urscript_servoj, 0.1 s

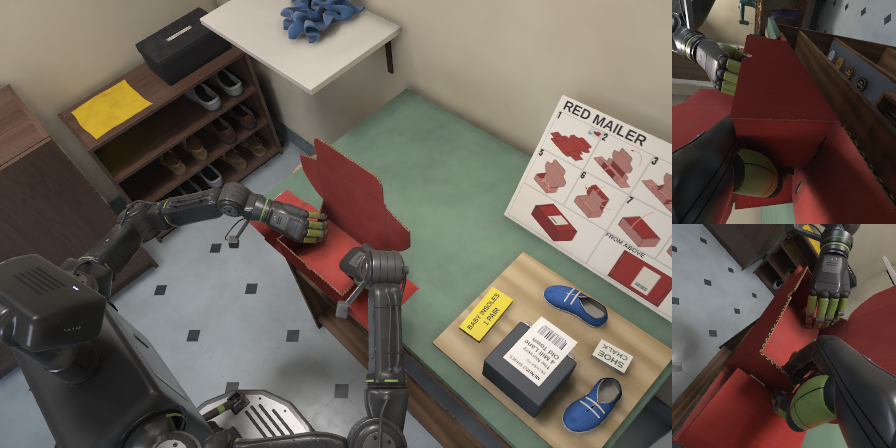R joints 76 38 -62 88 97 -77 -49, 525 -114 39, 18 -1 -98, -2 100 -2, 4, tips 16 38 121, 21 56 124, 4 57 123, -12 57 122, -27 59 109. L joints 55 43 -52 106 70 -47 -52, 553 86 17, 68 -13 -72, 2 99 -16, 0, tips 21 -48 120, 19 -60 126, 3 -55 124, -12 -52 122, -28 -53 109. Torso joints 241. Base. Camera 222 -609 1025, 30 54 -79, 74 -66 -17
servoj([1.3260, 0.6580, -1.0758, 1.5284, 1.6921, -1.3391, -0.8533]) # right
rq_move(245) # right
set_thumb([0.016, 0.038, 0.121]) # right
set_index([0.021, 0.056, 0.124]) # right
set_middle([0.004, 0.057, 0.123]) # right
set_ring([-0.012, 0.057, 0.122]) # right
set_little([-0.027, 0.059, 0.109]) # right
servoj([0.9529, 0.7494, -0.9024, 1.8562, 1.2267, -0.8146, -0.9095]) # left
rq_move(255) # left
set_thumb([0.021, -0.048, 0.120]) # left
set_index([0.019, -0.060, 0.126]) # left
set_middle([0.003, -0.055, 0.124]) # left
set_ring([-0.012, -0.052, 0.122]) # left
set_little([-0.028, -0.053, 0.109]) # left
set_torso([0.241])
set_base([0.000, 0.000, 0.0000])

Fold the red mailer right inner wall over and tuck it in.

servoj([1.3191, 0.6670, -1.0706, 1.5278, 1.6946, -1.3348, -0.8653]) # right
rq_move(255) # right
set_thumb([0.017, 0.048, 0.118]) # right
set_index([0.021, 0.047, 0.121]) # right
set_middle([0.004, 0.052, 0.122]) # right
set_ring([-0.012, 0.053, 0.122]) # right
set_little([-0.027, 0.057, 0.109]) # right
servoj([0.9277, 0.7459, -0.9091, 1.8422, 1.2226, -0.7773, -0.9433]) # left
set_thumb([0.019, -0.069, 0.108]) # left
set_index([0.020, -0.040, 0.117]) # left
set_middle([0.004, -0.047, 0.120]) # left
set_little([-0.027, -0.052, 0.109]) # left
set_base([0.000, 0.000, 0.0002])
